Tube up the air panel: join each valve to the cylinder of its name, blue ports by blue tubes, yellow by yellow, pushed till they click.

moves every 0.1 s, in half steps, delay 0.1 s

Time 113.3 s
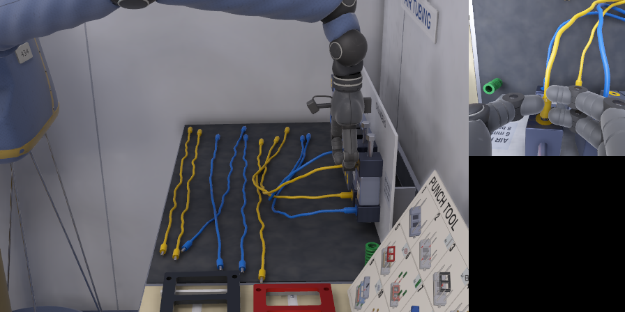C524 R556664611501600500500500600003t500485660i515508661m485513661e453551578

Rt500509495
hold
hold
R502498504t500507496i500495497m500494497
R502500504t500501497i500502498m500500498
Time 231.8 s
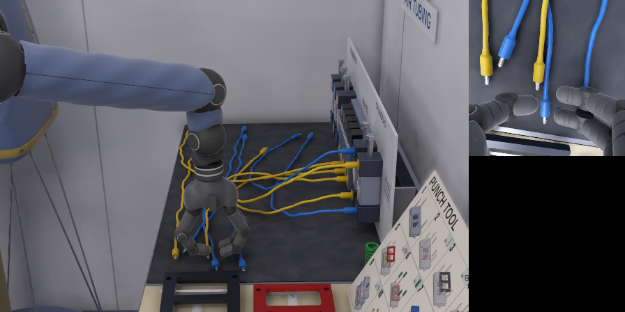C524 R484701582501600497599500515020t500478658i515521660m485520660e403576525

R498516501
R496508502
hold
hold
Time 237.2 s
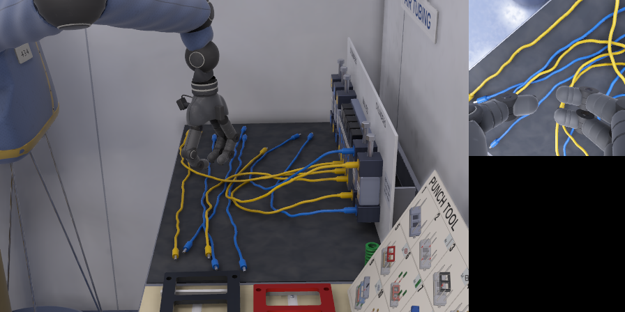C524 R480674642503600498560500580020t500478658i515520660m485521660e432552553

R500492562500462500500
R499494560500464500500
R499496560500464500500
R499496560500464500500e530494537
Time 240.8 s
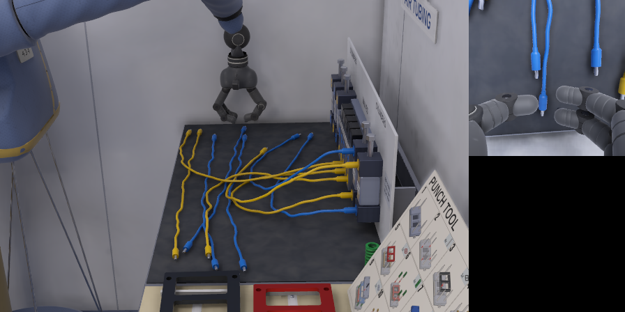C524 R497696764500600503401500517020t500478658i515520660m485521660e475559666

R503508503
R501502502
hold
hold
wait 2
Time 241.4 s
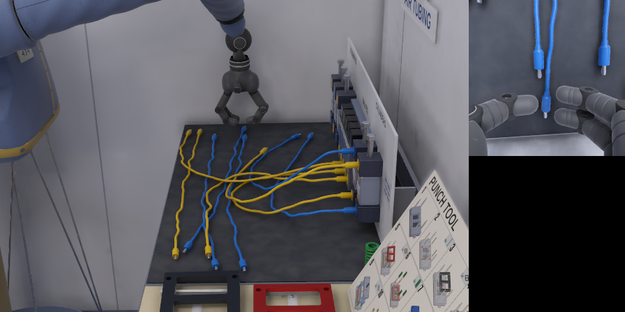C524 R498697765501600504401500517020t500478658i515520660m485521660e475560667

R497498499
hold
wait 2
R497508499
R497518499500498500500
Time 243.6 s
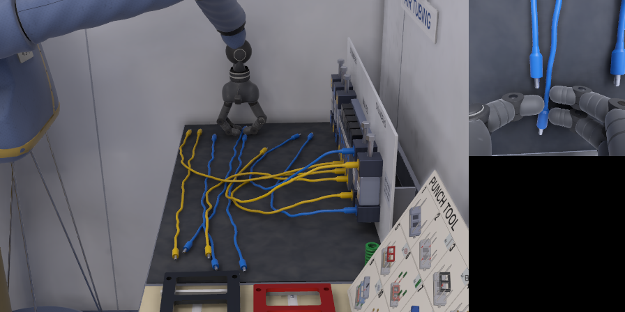C524 R498705764500600504401500515004t500485659i515512660m485512661e476566667

R498490501t500499500i500495501
R498484501i500494499e496488506
R498474501i500494499e496482500
R496464502t500502499i500499499m500499499
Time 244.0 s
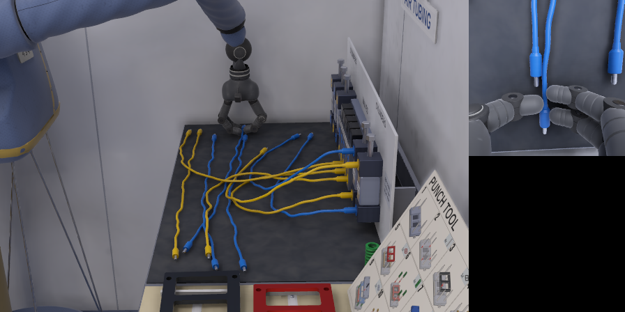C524 R498702764500600504401500515005t500484660i515507661m485514660e475563667

R498460501t500505498i500499499m500497499
R498460501t500507497i500497497m500496498
R498474501t500506496m500496498
Ri500495497m500496498
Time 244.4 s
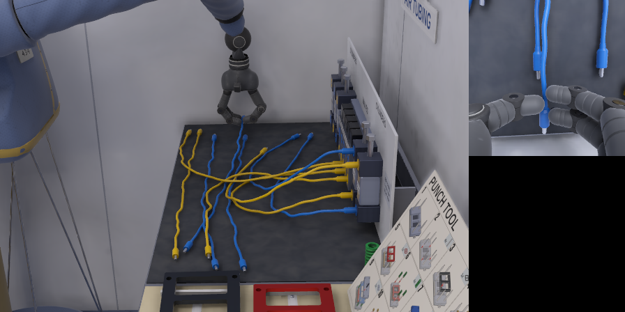C524 R498695764501600504401500515002t500486659i515508660m485513660e475559666

Rt500505497
hold
R498494501
R498478501
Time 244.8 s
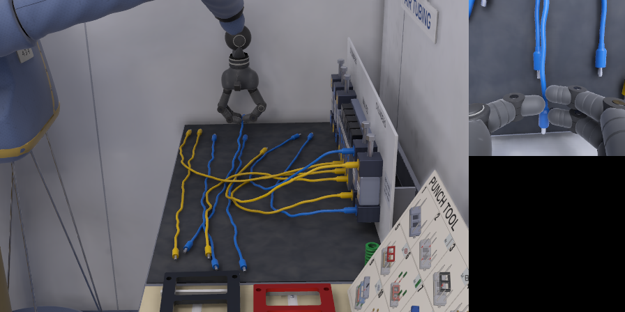C524 R498695764500600504401500515001t500486659i515508660m485512659e474558665

R499460498
R501442488
R507426477500502500500e487454473
R515418460500510500500e485448458
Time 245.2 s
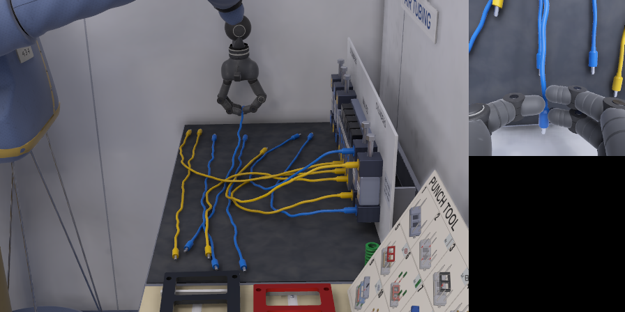C524 R498685762501600504401500515001t500486659i515508660m485512659e473554663

R520416442498518501500
R524426429498528501500
R527438426500534500500
R526454424500536500500
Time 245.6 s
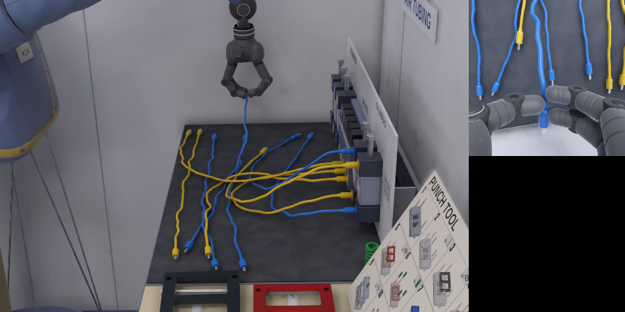C524 R503669749501600503405500531001t500486659i515507660m485512659e470543651

R526462424500536500500e492488435
R526470428498538501500
R525474431498538501500
R525480431500536500500
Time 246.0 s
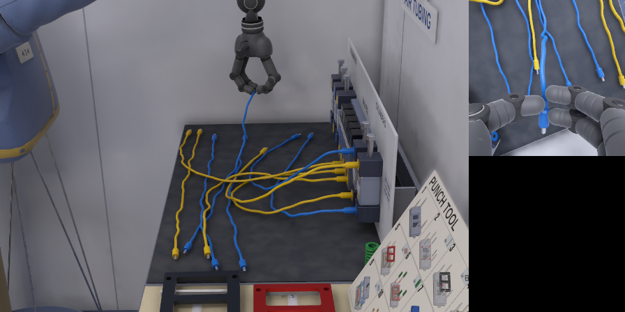C524 R510661732502600503418500557001t500486659i515507660m485512659e468540635

R525482431500536500500
R525486431498538501500t500504498i500497498m500498499e493504451
R525488431498538501500i500497499e492504453
R526490433500536500500e493508452
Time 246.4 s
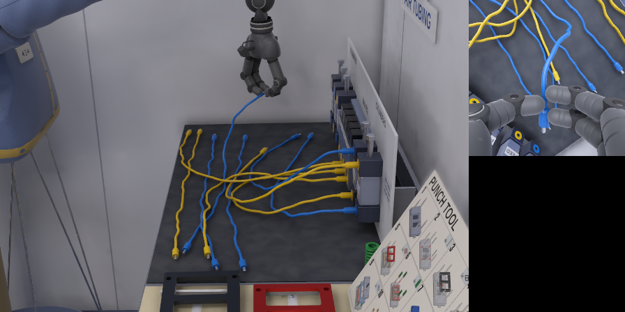C524 R516658716503600503437500577002t500486659i515508660m485512659e466540622

R527492430500536500500m500498500e493510451
R526496428497536499500t500504498
R528500427497536499500
R530500427500536500500
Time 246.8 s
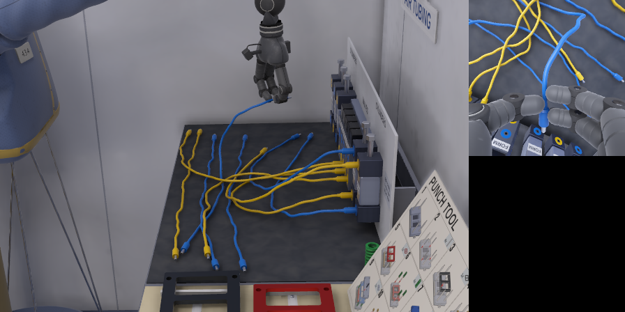C524 R522657701503600501460500592002t500486659i515508661m485512660e464541611

R531504424500538500500
R533508419498538501500e490512459
R536512415497536499500e484490470
R539516413499532498500e484492470
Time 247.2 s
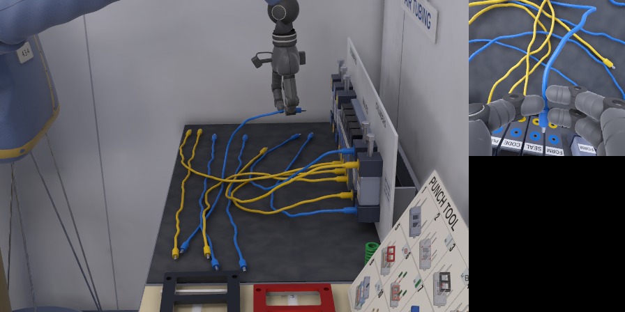C524 R529659683503600501488500599002t500486659i515508661m485512660e461545600

R540522411499526498500e491516462
R544532409500516500500e496530462
R544542414e501538469
R539546431e508550474
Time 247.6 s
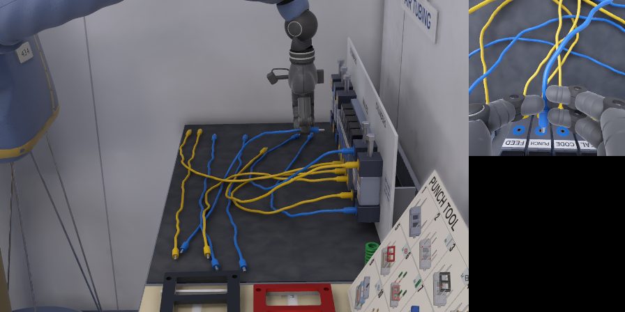C524 R540667661503600501504499600002t500486659i515508661m485512660e459548591

R533544452
R523540469
R517534483
R510526493
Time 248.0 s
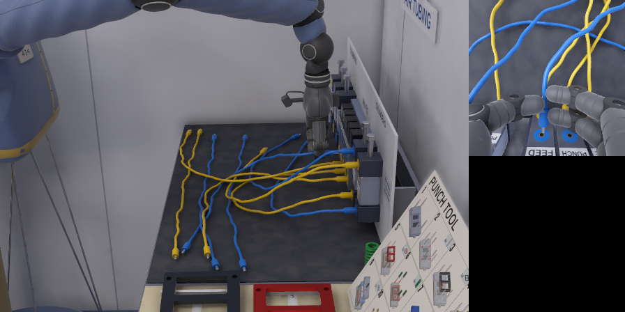C524 R546676652503600500504499600002t500486659i515508661m485512660e460554589

R506520499
hold
R499500503499500498500
hold
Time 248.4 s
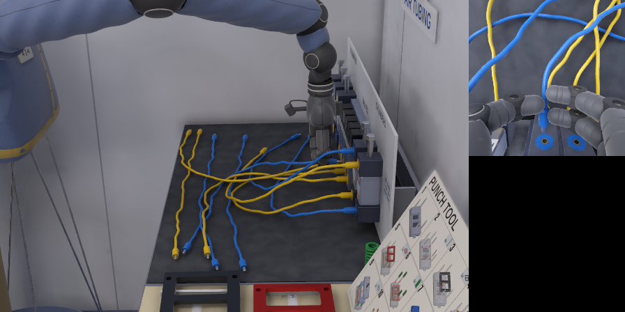C524 R548680652503600500504500600002t500486659i515508661m485512660e461557589

hold
hold
hold
hold
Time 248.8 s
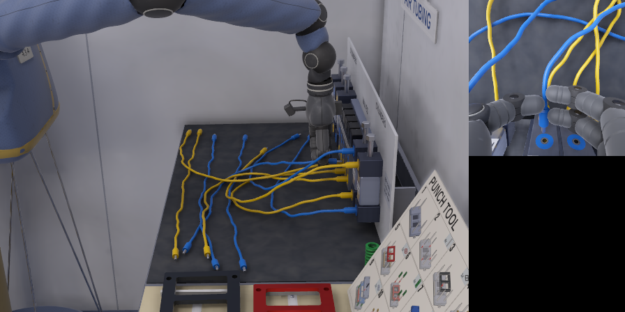C524 R548680652504600500504500600002t500486659i515508661m485512660e461557589

R497496503
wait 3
R503494503499498498500
R511490504499496498500
R512490503
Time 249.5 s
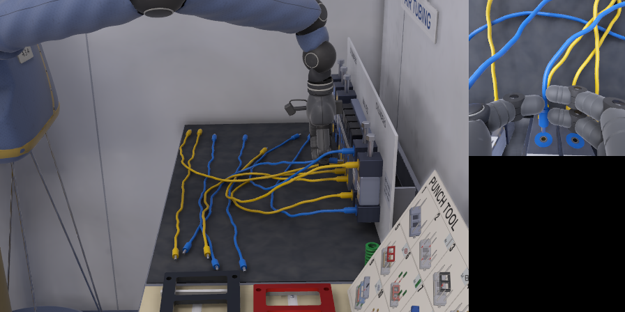C524 R548679652504600500503500600002t500486659i515508661m485512660e461557589

R510494502
R505498502
R505502502
R505504502
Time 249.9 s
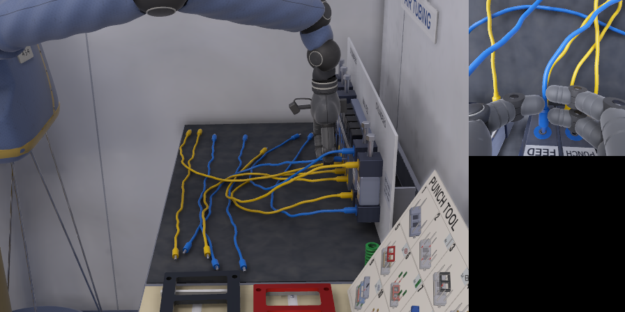C524 R551679652504600500502500600002t500486659i515508661m485512660e462557591

R503502503
R503500503
R505500502
hold
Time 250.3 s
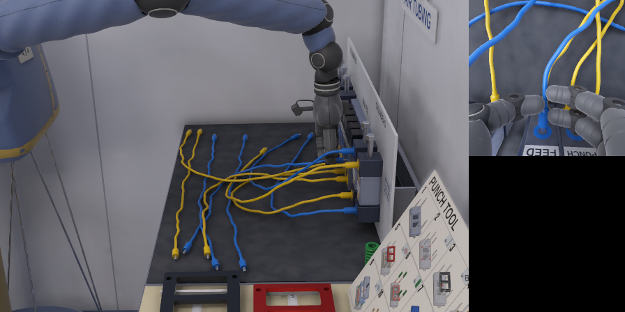C524 R552680652504600500502500600002t500486659i515508661m485512660e463558592

hold
hold
R506496499
R510494498
R513494499
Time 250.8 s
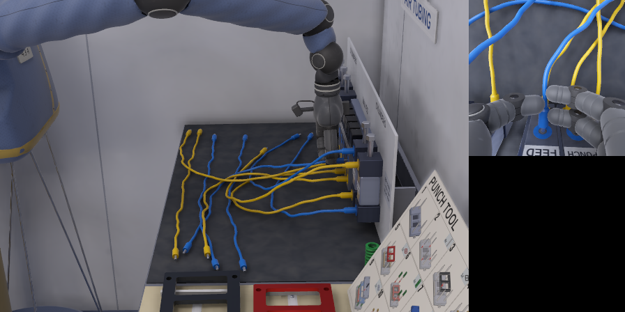C524 R553680652504600500502500600002t500486659i515508661m485512660e463559592

R515494500
R515496500
R516496501i500496498
R519496502t500505497m500496498
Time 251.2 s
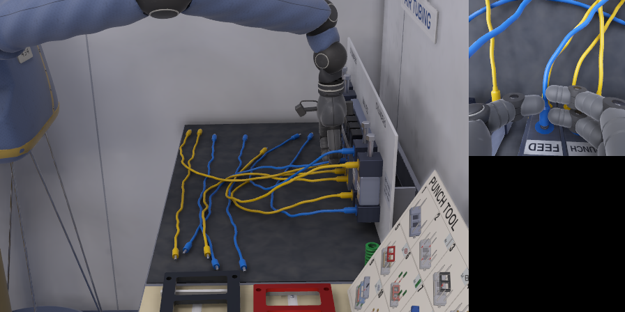C524 R554680652504600500502500600002t500486659i515508661m485513660e464559593

R521496502t500506497i500495497
R519498502t500505498i500496498m500497499
R514498502
hold
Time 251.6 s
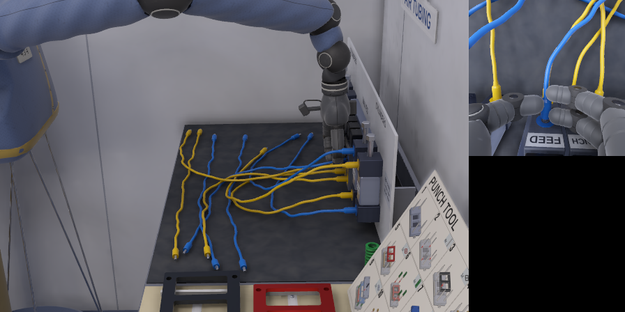C524 R557680651504600500503500600003t500485659i515508661m485513660e465559595

hold
R503498503
R501498502
Rm500496498
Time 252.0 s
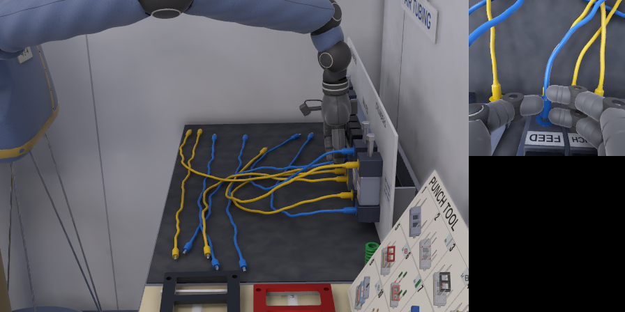C524 R557680651505600500502500600003t500485659i515508661m485513660e465559595

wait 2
Rt500504498i500497498m500498499
R503500503t500500498i500503498m500501499
Rt500495500i500510499m500506500e503502505
Rt500493500i500512499m500507500
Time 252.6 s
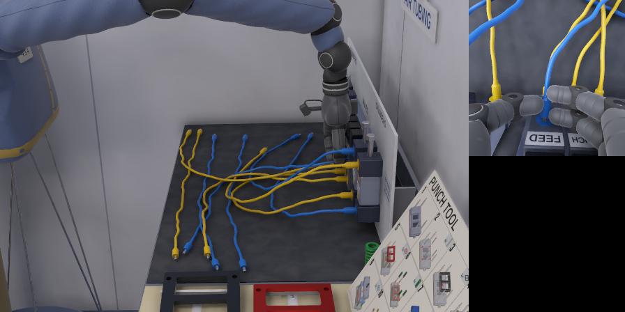C524 R557680651505600500502500600005t500484658i515510660m485514660e465559595

Rt500493501m500508501
Rt500497500m500508501
Rm500507502
Rm500507502
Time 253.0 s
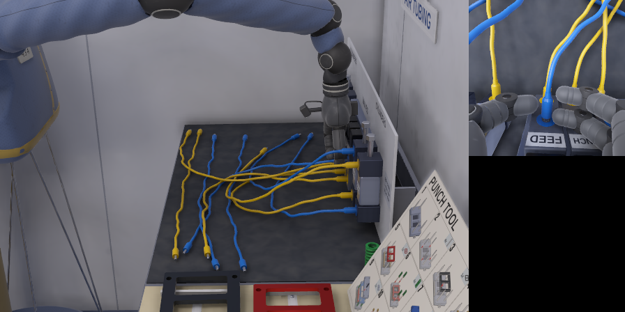C524 R557680651505600500502500600019t500478659i515520660m485519659e464559595

R497496503
R489498505
R481500507
R478500504m500499500
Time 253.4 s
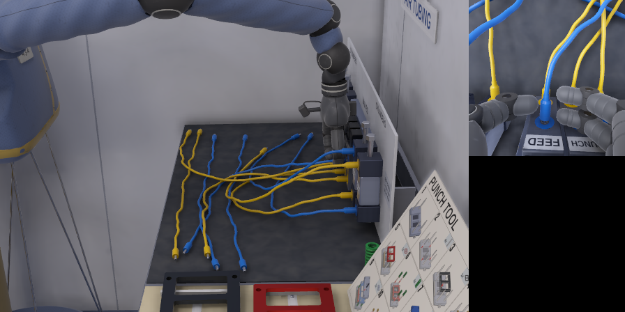C524 R556681652505600500502500600022t500478659i515521660m485524661e464559594

R481498502m500497499
hold
Rm500497499
R499498503
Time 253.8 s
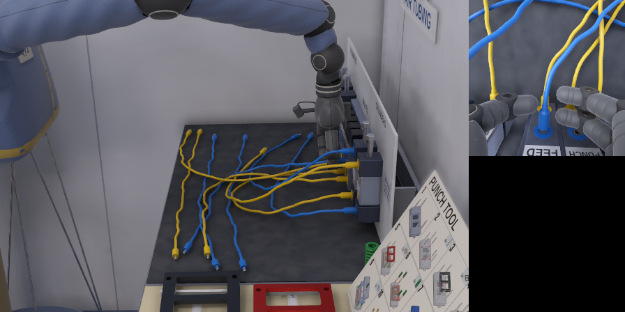C524 R553681652505600500502500600021t500478659i515521660m485522660e463559592

Rm500499500
hold
Rt500503500i500497500m500497500
Rt500505500i500495500m500495500
hold
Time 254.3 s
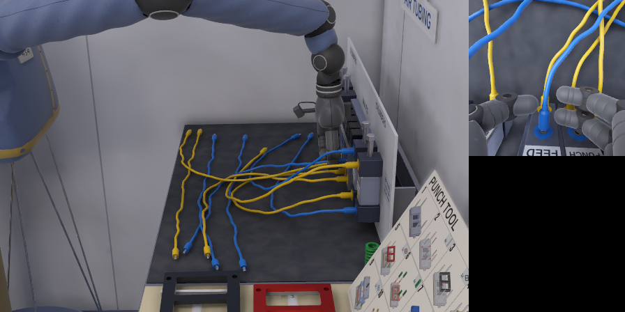C524 R553681652504600500502500600020t500478659i515520660m485520660e463559592

Rt500504500i500495500m500495500
Rt500503500i500495500m500495500
Rt500503500i500495500m500495500
Rt500504500i500495500m500499500
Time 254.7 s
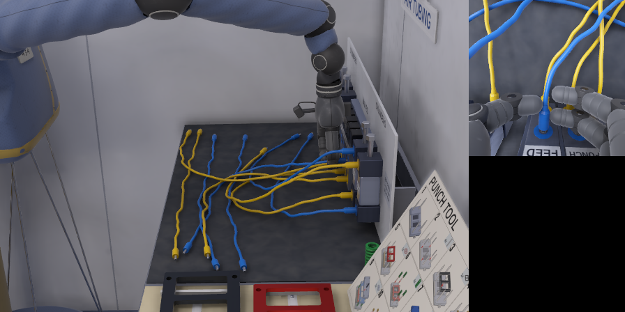C524 R553681652504600500502500600008t500484659i515514660m485514660e463559592

Rt500504500i500495500m500501500
Rt500505499i500495500
Rt500500499i500494499
Ri500494499
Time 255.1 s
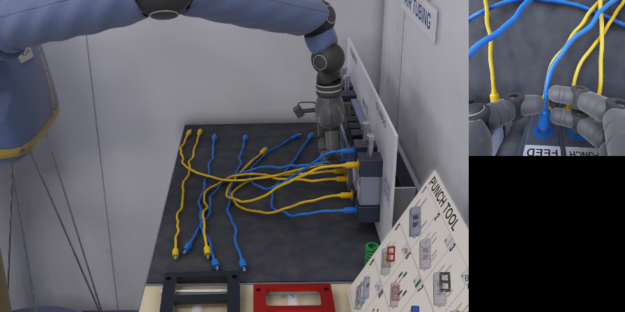C524 R553681652504600500502500600004t500486660i515510661m485515661e463559592

Rt500503498i500498498m500497499
Ri500498498
R496498502
Rm500498499
